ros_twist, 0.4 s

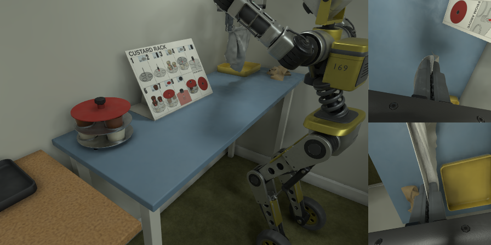R 479 -145 323, -1 0 -100, 98 17 -1, 2. L 433 109 322, 0 0 -100, 98 18 0, 2. Base. Camera -343 1077 463, 66 -59 -46, -66 -75 0

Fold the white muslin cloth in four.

right_twist: {linear: {x: 0.000, y: 0.000, z: 0.000}, angular: {x: 0.00, y: 0.00, z: 0.00}}
right_gripper: {position: 0.000}
left_twist: {linear: {x: 0.000, y: 0.000, z: 0.000}, angular: {x: 0.00, y: 0.00, z: 0.00}}
left_gripper: {position: 0.000}
cmd_vel: {linear: {x: 0.000, y: 0.000}, angular: {z: 0.000}}
